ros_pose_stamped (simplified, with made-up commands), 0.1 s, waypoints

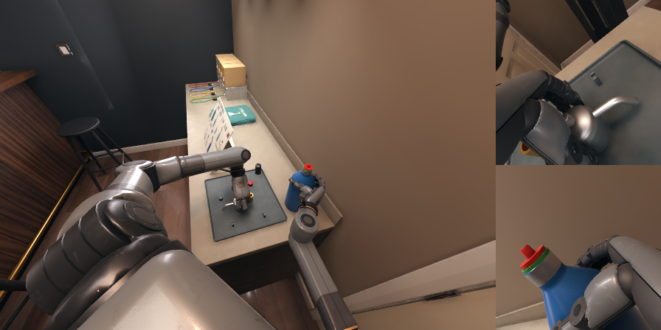R 608 114 177, 65 73 -21, 75 -67 1, 83, tips 23 -10 123, 27 84 125, 6 93 124, -17 92 121. L 432 324 40, 0 -1 -100, 59 80 -1, 55, tips 17 -12 124, 27 -83 125, 6 -83 125, -13 -40 66. Base. Head 36 44. Camera 112 47 691, 58 42 -70, 58 -81 0
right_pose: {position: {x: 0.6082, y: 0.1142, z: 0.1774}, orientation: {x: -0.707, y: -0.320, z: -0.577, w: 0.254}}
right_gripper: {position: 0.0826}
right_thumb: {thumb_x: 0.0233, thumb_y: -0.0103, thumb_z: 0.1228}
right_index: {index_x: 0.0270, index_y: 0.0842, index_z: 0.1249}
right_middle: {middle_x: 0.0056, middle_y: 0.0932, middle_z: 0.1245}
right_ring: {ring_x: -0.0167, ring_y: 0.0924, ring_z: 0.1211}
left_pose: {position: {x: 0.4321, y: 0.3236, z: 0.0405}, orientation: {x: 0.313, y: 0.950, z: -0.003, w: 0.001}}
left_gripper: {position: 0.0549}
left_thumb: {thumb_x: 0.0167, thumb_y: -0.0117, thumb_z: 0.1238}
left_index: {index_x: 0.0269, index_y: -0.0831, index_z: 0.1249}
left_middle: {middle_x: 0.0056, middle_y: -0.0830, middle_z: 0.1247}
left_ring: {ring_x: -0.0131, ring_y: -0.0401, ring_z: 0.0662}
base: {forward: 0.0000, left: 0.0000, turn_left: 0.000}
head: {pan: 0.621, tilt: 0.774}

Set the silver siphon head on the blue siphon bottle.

right_pose: {position: {x: 0.6118, y: 0.1105, z: 0.1612}, orientation: {x: -0.715, y: -0.316, z: -0.570, w: 0.254}}
right_gripper: {position: 0.0680}
right_thumb: {thumb_x: 0.0186, thumb_y: 0.0340, thumb_z: 0.1246}
right_index: {index_x: 0.0249, index_y: 0.0579, index_z: 0.1207}
right_middle: {middle_x: 0.0056, middle_y: 0.0790, middle_z: 0.1235}
right_ring: {ring_x: -0.0157, ring_y: 0.0851, ring_z: 0.1206}
left_pose: {position: {x: 0.4345, y: 0.3237, z: 0.0391}, orientation: {x: 0.308, y: 0.951, z: -0.005, w: -0.003}}
left_gripper: {position: 0.0573}
left_thumb: {thumb_x: 0.0168, thumb_y: -0.0098, thumb_z: 0.1237}
left_index: {index_x: 0.0270, index_y: -0.0825, index_z: 0.1249}
left_middle: {middle_x: 0.0056, middle_y: -0.0840, middle_z: 0.1247}
left_ring: {ring_x: -0.0131, ring_y: -0.0401, ring_z: 0.0667}
base: {forward: -0.0003, left: 0.0000, turn_left: 0.000}
head: {pan: 0.620, tilt: 0.774}
